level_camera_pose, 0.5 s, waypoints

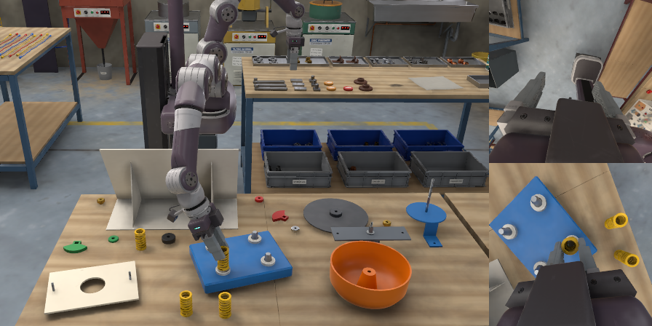R -50 807 1090, 43 90 -9, -20 0 -98, 31. L 212 581 2114, 0 100 0, 4 0 -100, 94. Base. Camera 914, 1 45 89, 100 -2 0
R487702522543590491480500402031 L553645779500600500504500400094 B500500500

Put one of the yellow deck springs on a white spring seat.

R487703523543590491480500402021
